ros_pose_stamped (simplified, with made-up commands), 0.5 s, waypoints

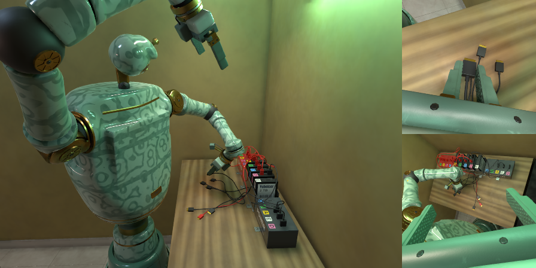R 367 21 690, 11 62 -78, 80 -52 -29, 110. L 189 380 119, -62 6 -78, 10 100 0, 21. Base. Camera 645 -542 700, -46 82 -34, 88 48 -2
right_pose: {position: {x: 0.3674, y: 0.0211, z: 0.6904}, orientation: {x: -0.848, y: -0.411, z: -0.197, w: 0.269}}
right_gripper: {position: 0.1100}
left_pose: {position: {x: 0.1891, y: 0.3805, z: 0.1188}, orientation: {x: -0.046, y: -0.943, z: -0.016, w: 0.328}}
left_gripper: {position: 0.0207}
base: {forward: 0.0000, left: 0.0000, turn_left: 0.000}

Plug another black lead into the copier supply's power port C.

right_pose: {position: {x: 0.3674, y: 0.0210, z: 0.6905}, orientation: {x: -0.848, y: -0.411, z: -0.197, w: 0.269}}
left_pose: {position: {x: 0.2698, y: 0.4005, z: 0.1653}, orientation: {x: -0.299, y: -0.933, z: -0.062, w: 0.191}}
left_gripper: {position: 0.0000}
base: {forward: -0.0001, left: 0.0000, turn_left: 0.000}
